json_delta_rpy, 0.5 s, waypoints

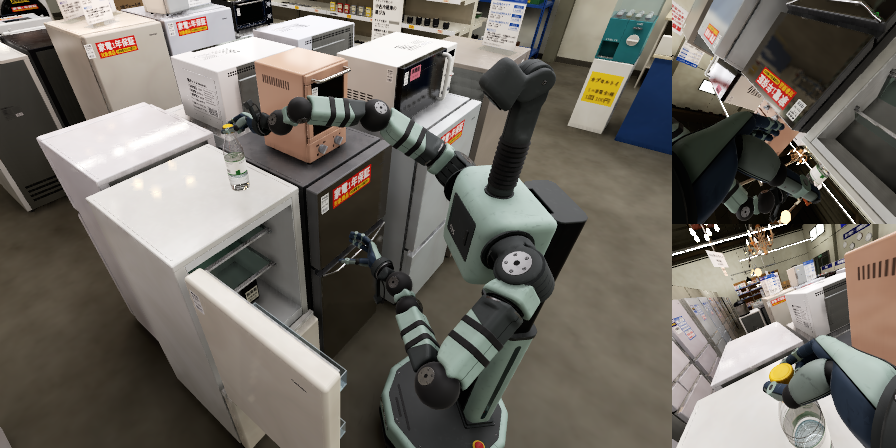R 757 -373 1356, 93 4 -37, 5 -100 0, 9, tips 15 22 104, 14 50 104, 5 38 56, -9 34 52. L 416 -93 1085, 91 -42 0, 42 91 0, 81, tips 13 10 103, 18 -89 104, 3 -89 105, -11 -90 102. Camera 530 738 1870, -7 -77 -63, -99 10 0

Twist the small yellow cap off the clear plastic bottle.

{"right": {"position": {"x": -26.0, "y": 24.9, "z": 19.4}, "rotation": {"roll": 0.0, "pitch": 0.0, "yaw": 7.8}, "grip": 0.00, "thumb": {"thumb_x": 3.9, "thumb_y": 41.0, "thumb_z": -22.7}, "index": {"index_x": 7.0, "index_y": -34.0, "index_z": -22.0}, "middle": {"middle_x": 0.0, "middle_y": 0.0, "middle_z": -2.0}, "ring": {"ring_x": 0.0, "ring_y": 1.0, "ring_z": -3.3}}, "left": {"position": {"x": -0.4, "y": 0.6, "z": 0.2}}}
